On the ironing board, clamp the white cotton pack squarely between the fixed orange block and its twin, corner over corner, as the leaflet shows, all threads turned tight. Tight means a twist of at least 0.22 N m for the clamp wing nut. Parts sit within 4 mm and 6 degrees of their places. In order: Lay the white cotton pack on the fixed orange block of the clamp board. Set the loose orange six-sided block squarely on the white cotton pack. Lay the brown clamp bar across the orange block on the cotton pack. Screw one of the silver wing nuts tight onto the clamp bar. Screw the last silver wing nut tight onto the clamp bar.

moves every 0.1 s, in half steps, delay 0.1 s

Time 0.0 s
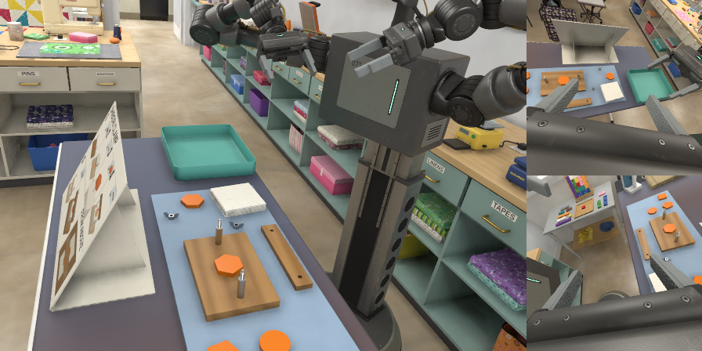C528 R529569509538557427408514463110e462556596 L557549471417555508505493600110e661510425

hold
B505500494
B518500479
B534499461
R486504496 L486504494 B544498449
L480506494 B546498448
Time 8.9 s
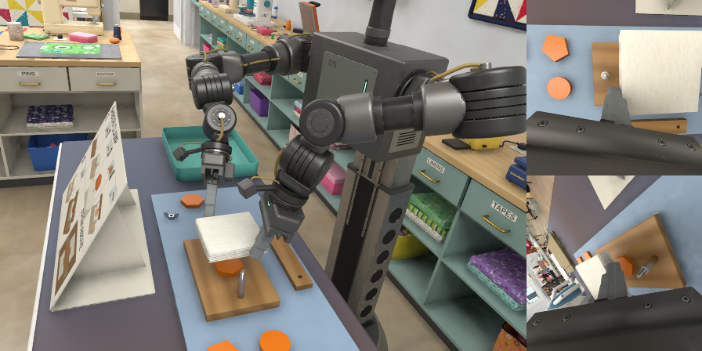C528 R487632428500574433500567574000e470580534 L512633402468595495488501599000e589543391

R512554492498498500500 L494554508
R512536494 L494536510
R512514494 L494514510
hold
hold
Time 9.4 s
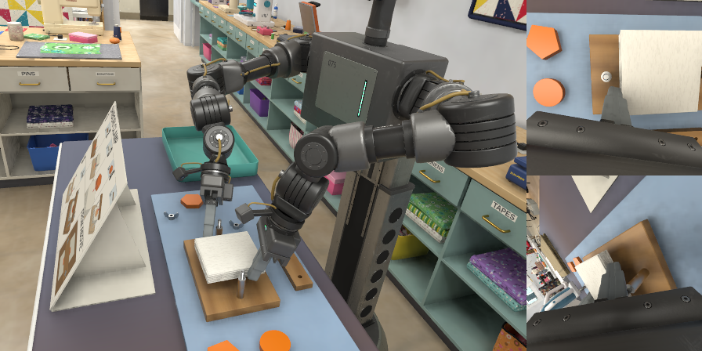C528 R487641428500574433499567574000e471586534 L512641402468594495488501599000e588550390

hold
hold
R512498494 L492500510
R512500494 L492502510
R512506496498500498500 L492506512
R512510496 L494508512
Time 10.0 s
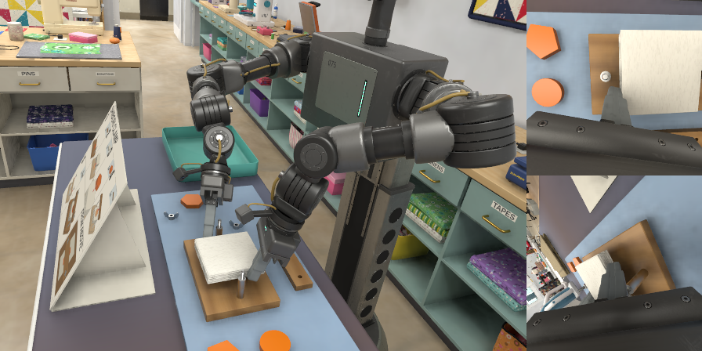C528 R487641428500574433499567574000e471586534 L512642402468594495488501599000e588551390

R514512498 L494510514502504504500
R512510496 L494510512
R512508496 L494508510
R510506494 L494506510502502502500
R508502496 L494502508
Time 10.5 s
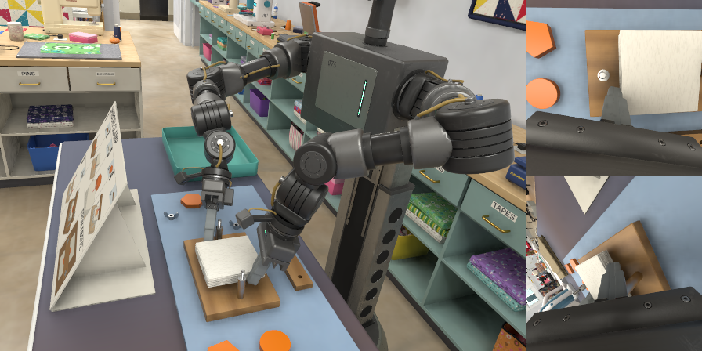C528 R487644429499574433500567574000e471589535 L512645402467594495488501599000e588552389

R506502496 L496500506502500500500
R502502500500498498500 L498498502
R500502502 L500498498
R496496506502500500500 L504492494500500500500
R494484508 L506482492
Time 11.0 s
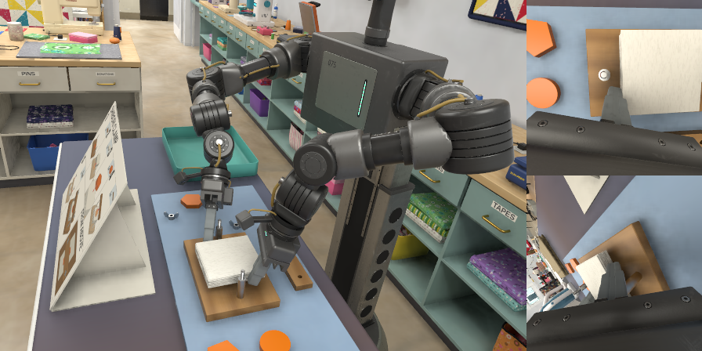C528 R487645429500574433500567574000e470589536 L512645402467594495488501599000e588553389

R492464508 L508464492
R492448508 L508448492
R494436508 L508436494
R494436508e490454504 L506436496
R496446506e492462504 L504448496
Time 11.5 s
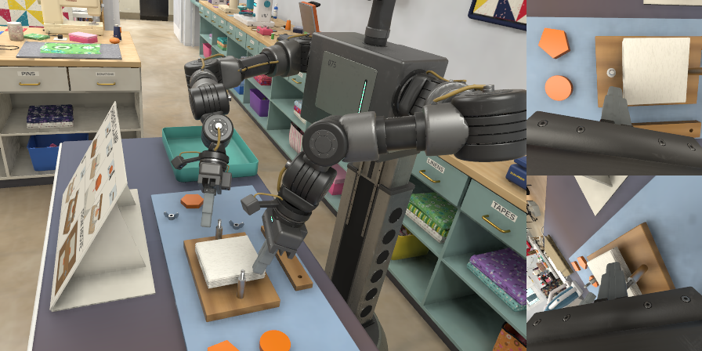C528 R485634431499574433500567574000e468583537 L514634400468594495488501599000e592548389

R496464504e494474504 L502464496
R498484502e498486500 L502484498
hold
hold
hold
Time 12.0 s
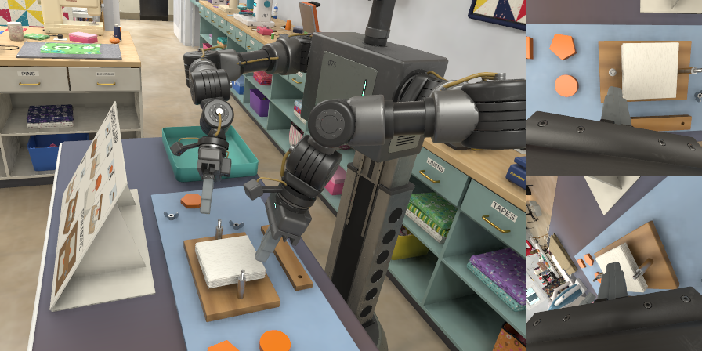C528 R485627432499575433500567575000e467577537 L515628400468594495488501599000e594543390

R498504512504492504540 L506490492500498504500
R495508528508484510540 L514478480500496508500
R491514554516470522540 L529458463498492516500e570494492
R486522576521458532540 L541440449498488522500
R480526598525448545540 L551420433495484530500
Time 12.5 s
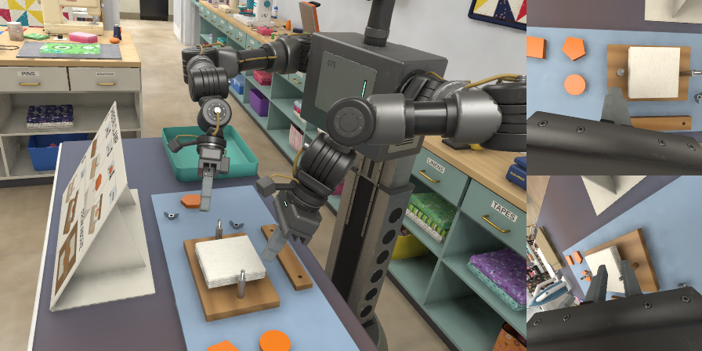C528 R483630439501579439482560578031e466575539 L518622394461592493484501599000e601543389

R476530612523442553538 L558410423493482532500
R472530615517442556500 L562408419491480534500
R470530613511444558500 L560412421491480532500
R468528611503448558500 L549422433491482528500
R470526605495452554500 L539438447494486520500
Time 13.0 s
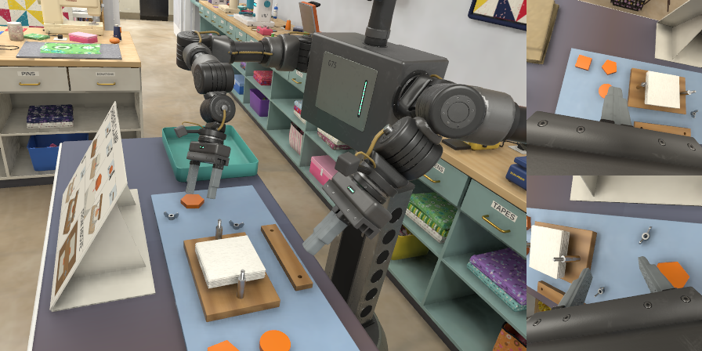C528 R477637466487585449426526562076e458568553 L533600375439577480468500595000e633549388

R472522595489458548500 L525460465494492514500
R478520580485464538500e477536618 L512476480496496508500
R485514556487474526500e486536598
R491508536492484516500
R496502516496494508500
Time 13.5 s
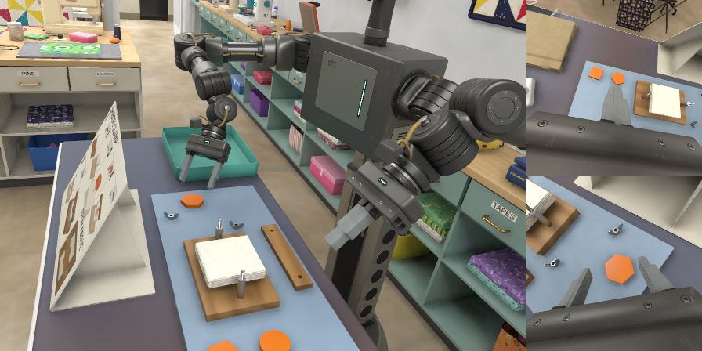C528 R471641486478573436406502535076e452575580 L538593369434571474463500593000e643554390

L500502498
hold
hold
hold
hold
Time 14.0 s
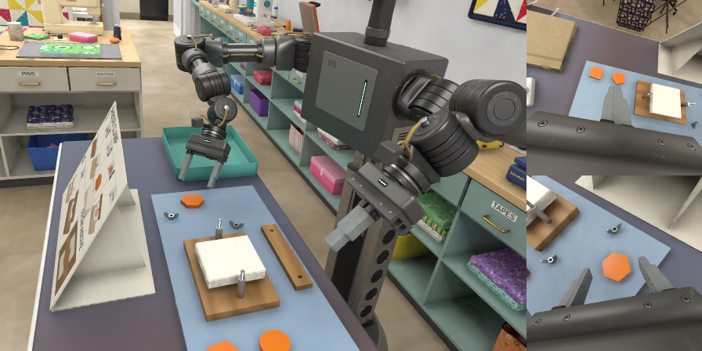C528 R471642487477572435406500533076e451577584 L538593368434571474463500593000e643554390

hold
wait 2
R500506498 L500498502
R498514494 L500498502
R496526490
R494534484498500500500
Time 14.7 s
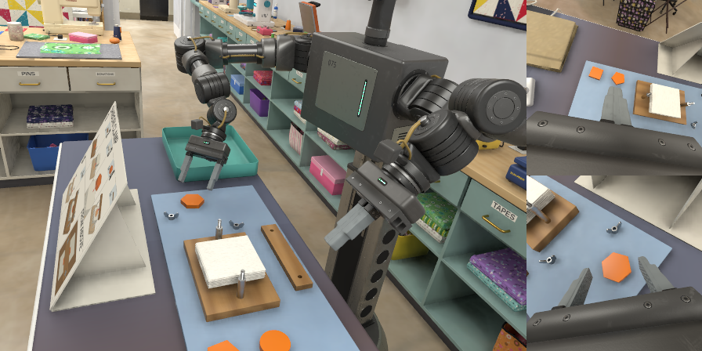C528 R471644486477572435406500533076e452579583 L538593369434571474463500593000e643553390

R494538482
R494538482
R496528488
R498518492
R500510496
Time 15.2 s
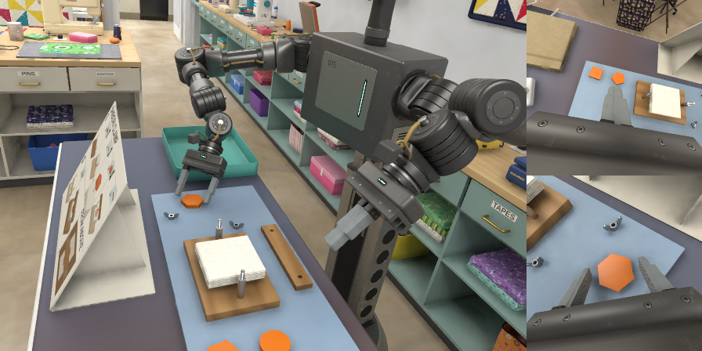C528 R469652482477572434406501533076e453587582 L538593368434571474463500593000e643553390

hold
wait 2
R500498500500500500460
R500498500500500500460
R500498500500500500460
R500500500500500500460
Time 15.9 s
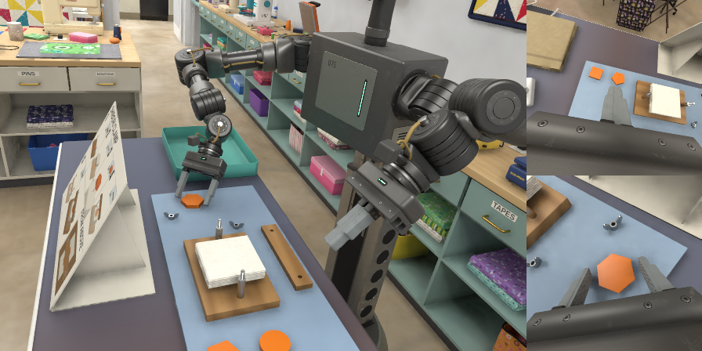C528 R470653482477572434406501533075e453587582 L538593368434571474463500593000e643553390

R500500500500500500460
R500500500500500500490
R500500500500498500490
R500500500500500500490
R500500502500500500500
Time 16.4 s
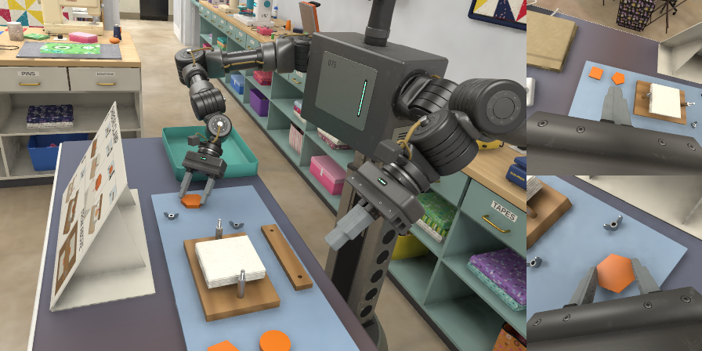C528 R470653482477572434406500533054e453587582 L538593368434571474463500593000e643553390

hold
R500494500
R502482496
R506466484500496500500
R517452466500490500500
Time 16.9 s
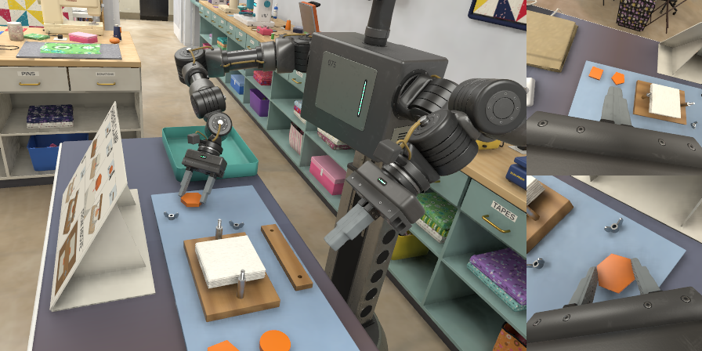C528 R470650482477572434406500533054e453586582 L537593369434571474463500593000e643553390

R527444443500482500500e501450446
R538440417500476500500e508452426
R546440399500470500500e512456416
R552444391500468500500
R552446389500466500500
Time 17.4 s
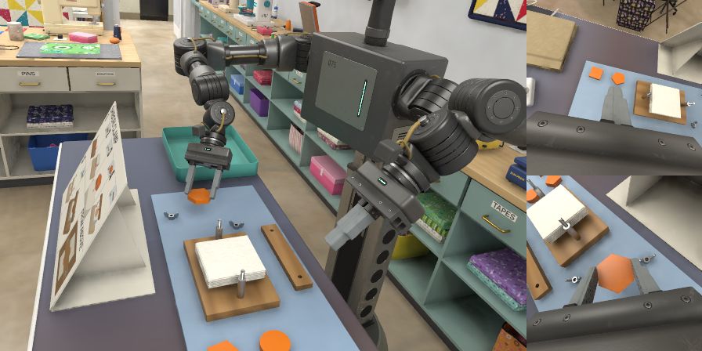C528 R478637463490572431401500514054e454576567 L538593368434571474463500593000e643553390

R552448389500466500500
R550448389498466500500
R550450389498468500500
R550466393498470500500
R548490399500470500500
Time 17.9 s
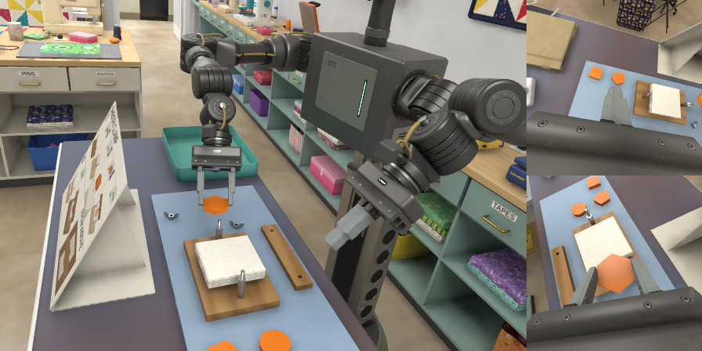C528 R491624435511572431401501485054e463568544 L538593368434571474463500593000e643554390

R542516411500474500500
R534538427498478500500
R525548447498484502500
R515540466498490500500
R506526484500494500500
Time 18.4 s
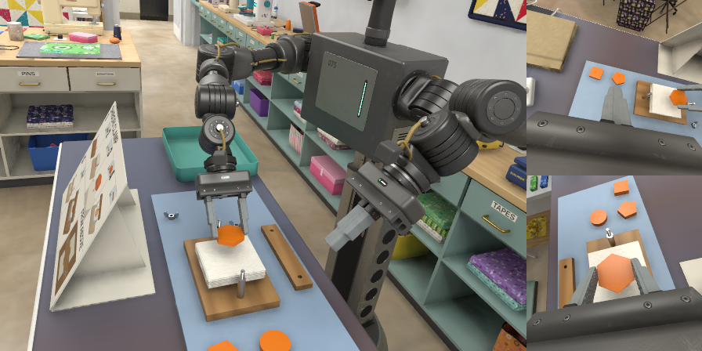C528 R500630416524572435406500466054e477570524 L538593368434571474463500593000e643554390

R502512494
R500504500
hold
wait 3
R500502502
R500508502
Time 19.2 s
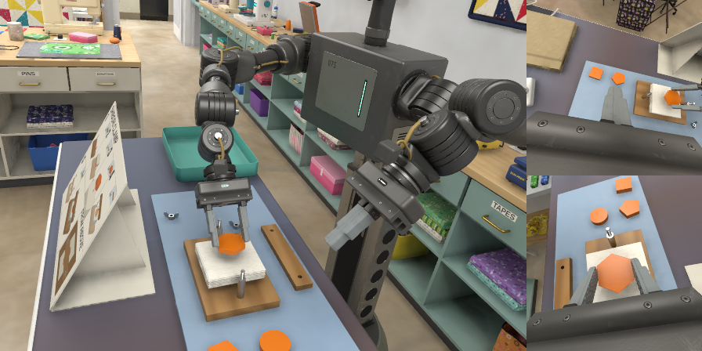C528 R501633414525572435407500464054e480572521 L538593368434571474463500593000e643554390

R500516502500502500500
R500522502
R500524502
R500522500
R500516500
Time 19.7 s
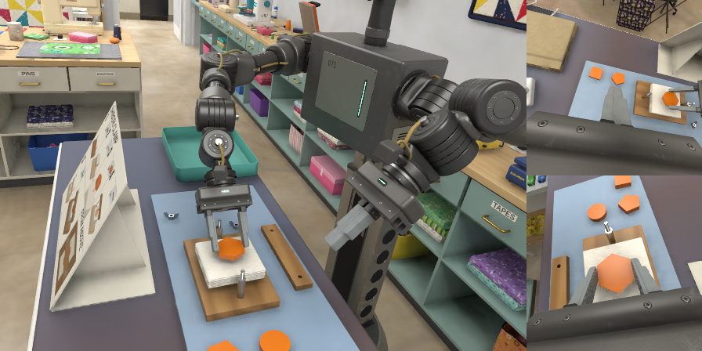C528 R501637415525572435406500465054e480575522 L538593368434571474463500593000e643554390

R502508500
R500502502
hold
hold
hold
R500502500500500500522
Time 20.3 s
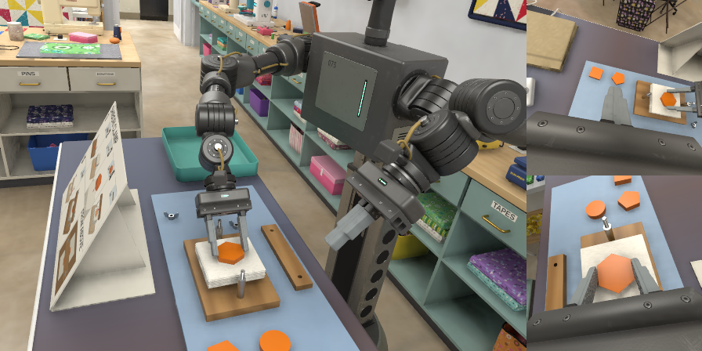C528 R501639415525572435406500465054e480577522 L538593368434571474463500593000e643554390

hold
hold
R500498500
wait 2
R500496502
R500490502
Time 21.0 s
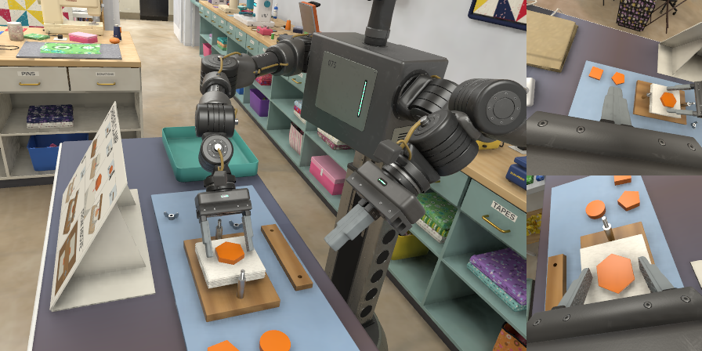C528 R501639415525572435406500465076e480577521 L538593368434571474463500593000e643554390

R498476508
R498460514
R505450524
R521448536
R543464549502500500500
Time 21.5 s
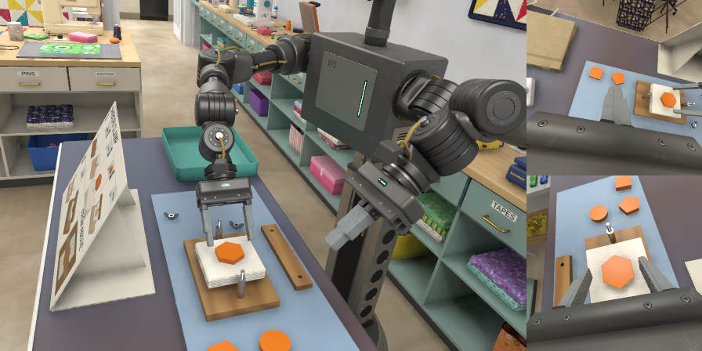C528 R501632417525572435406500465076e477572524 L538593368434571474463500593000e643554390

R565486555502500502500
R585514558504500502500
R593538558e494518508
R589552554504500500500
R575556546
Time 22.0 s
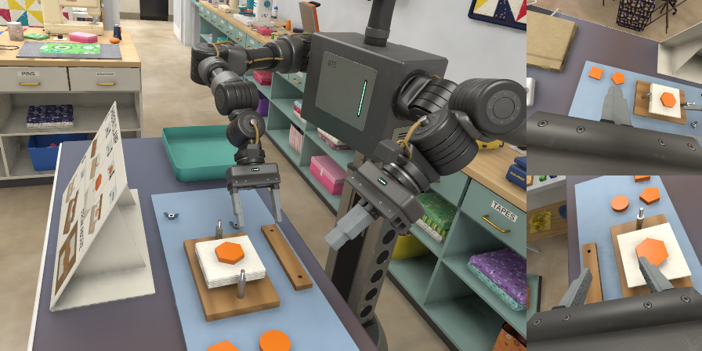C528 R520632432523573436406500465076e473572529 L538593368434571474463500593000e643553390

R557548535502500500500
R538534523
R522520512
hold
R502502502
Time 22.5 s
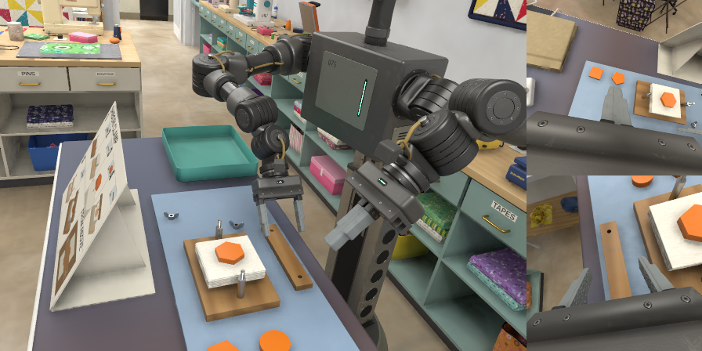C528 R530641438523574437406500466076e474578529 L538593368434571474463500593000e643553390

hold
hold
R500504498500500500485
R502512494
R504524490
R504534486502500500500
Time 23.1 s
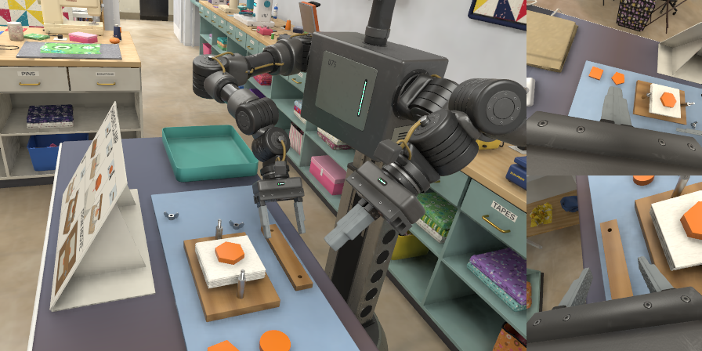C528 R531643438523574437406500466068e474579528 L538593368434571474463500593000e643553390

R504540484
R504538484
R504528488
R502518494
R502510498
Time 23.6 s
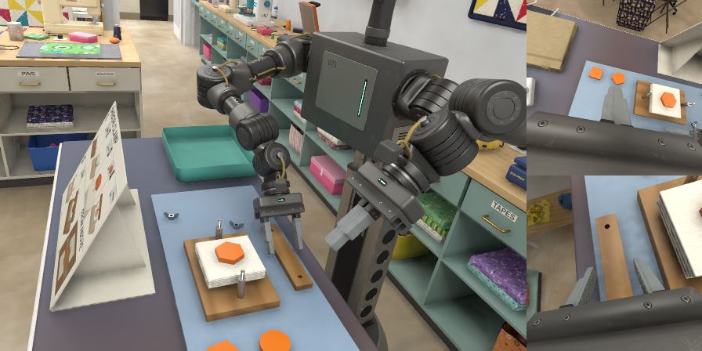C528 R532651434523575438406500465061e478585526 L538593368434571474463500593000e643553390

hold
hold
hold
R500500500500498500460
R498500500500498500460
R498498500500500500460
